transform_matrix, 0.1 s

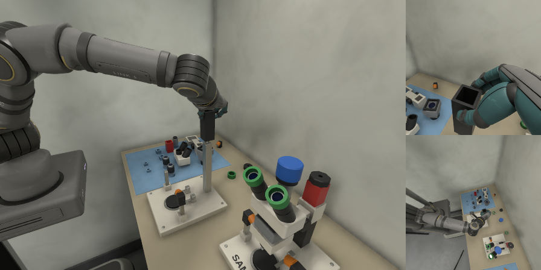R 556 -142 1092, 0 64 -77, 100 0 0, 28, tips 12 19 104, 18 60 105, 3 60 105. Base. Camera 304 -610 1284, 40 80 -44, 89 -45 -1
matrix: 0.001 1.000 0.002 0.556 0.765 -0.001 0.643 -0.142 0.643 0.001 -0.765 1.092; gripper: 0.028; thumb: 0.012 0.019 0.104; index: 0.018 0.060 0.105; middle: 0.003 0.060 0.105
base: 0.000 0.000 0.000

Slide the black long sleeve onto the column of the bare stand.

matrix: 0.001 1.000 0.003 0.556 0.766 -0.002 0.643 -0.142 0.643 0.002 -0.766 1.087; gripper: 0.013; thumb: 0.014 0.038 0.099; index: 0.018 0.046 0.101; middle: 0.004 0.053 0.103
